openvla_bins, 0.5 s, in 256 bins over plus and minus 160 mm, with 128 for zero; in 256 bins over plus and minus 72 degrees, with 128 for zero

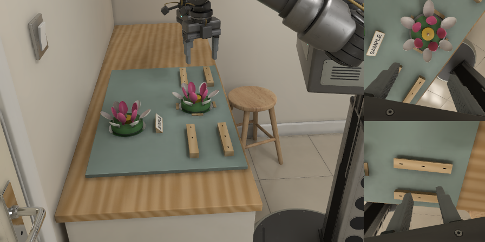R 24 -303 1508, 3 86 51, -38 -47 80, 38. L 62 -203 1241, 3 86 52, 93 -21 29, 80. Base. Camera 679, -3 -86 -51

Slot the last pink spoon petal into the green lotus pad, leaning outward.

done
